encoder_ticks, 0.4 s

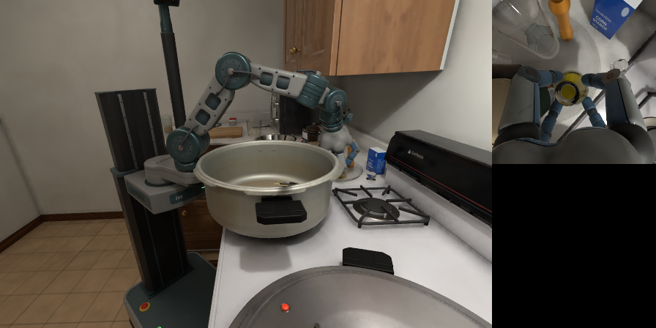R joints -10 -26 31 84 -30 45 111, 552 422 969, -1 43 -90, 64 -69 -33, 56, tips 0 -40 157, 31 0 157, 0 35 157, -45 0 157. Torso joints 574. Camera 875 -348 1276, -67 65 -35, 71 71 -5
1939,1751,2405,3003,1707,2564,3307,56,0,-40,157,31,0,157,0,35,157,-45,0,157,574

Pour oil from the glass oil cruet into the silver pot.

1939,1751,2405,3004,1707,2563,3307,41,0,-16,148,0,0,141,0,2,142,-12,0,145,574
